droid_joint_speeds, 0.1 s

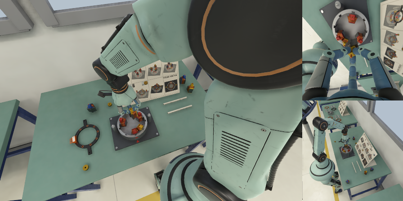R joints -31 12 117 -8 52 87, 345 182 198, -3 -9 -99, 63 -78 5, 9, tips 0 -14 146, 7 4 145, -13 8 146. Torso joints 317. Base. Camera 36 187 698, 53 -18 -83, -32 -95 0

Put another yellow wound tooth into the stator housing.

[-0.38, 0.27, -0.34, 0.03, 0.19, 0.35, 1.00, 0.000, 0.000, 0.000, 0.000, 0.000, 0.000, 0.000, 0.000, 0.000, 0.000, 0.000, 0.000, 0.00]
